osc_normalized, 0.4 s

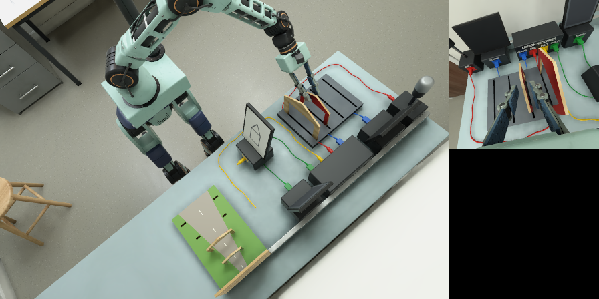R 432 475 155, 64 0 -77, 1 -100 0, 31. Base. Camera 830 -12 1185, -39 10 -92, 61 77 -18

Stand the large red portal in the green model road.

[0.036, 0.001, -0.125, 0.000, 0.000, 0.000, 0.55, 0.000, 0.000, 0.000]
